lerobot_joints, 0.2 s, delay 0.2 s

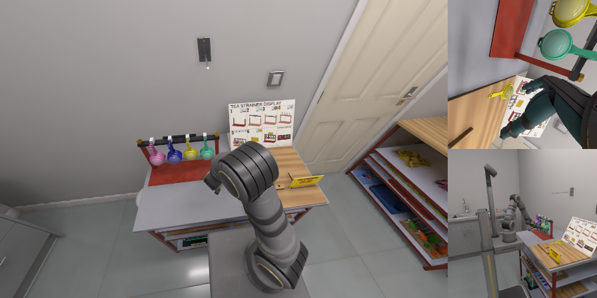R joints -41 24 -13 132 80 -46 -101, 454 32 934, 20 -81 -56, 94 31 -11, 81, tips 12 -8 103, 18 88 105, 3 87 105. Torso joints 582. Base. Head -8 47. Camera 18 148 1554, 68 -9 -73, -14 -99 0
{"j1.pos": -41.0, "j2.pos": 24.0, "j3.pos": -12.7, "j4.pos": 131.7, "j5.pos": 79.6, "j6.pos": -45.7, "j7.pos": -100.9, "grip.pos": 100, "thumb_x.pos": 12.4, "thumb_y.pos": -8.3, "thumb_z.pos": 103.4, "index_x.pos": 17.7, "index_y.pos": 87.6, "index_z.pos": 104.8, "middle_x.pos": 3.2, "middle_y.pos": 87.4, "middle_z.pos": 105.1, "t1.pos": 581.7, "forward.pos": 0.0, "left.pos": 0.0, "turn_left.pos": 0.0, "pan.pos": -8.0, "tilt.pos": 47.1}

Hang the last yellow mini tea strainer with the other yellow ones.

{"j1.pos": -25.5, "j2.pos": 27.4, "j3.pos": -15.6, "j4.pos": 114.9, "j5.pos": 105.4, "j6.pos": -36.7, "j7.pos": -101.3, "grip.pos": 100, "thumb_x.pos": 12.4, "thumb_y.pos": -8.2, "thumb_z.pos": 103.4, "index_x.pos": 17.7, "index_y.pos": 87.0, "index_z.pos": 104.8, "middle_x.pos": 3.3, "middle_y.pos": 87.6, "middle_z.pos": 105.1, "t1.pos": 581.7, "forward.pos": 0.0, "left.pos": -0.3, "turn_left.pos": 0.0, "pan.pos": -8.0, "tilt.pos": 47.1}
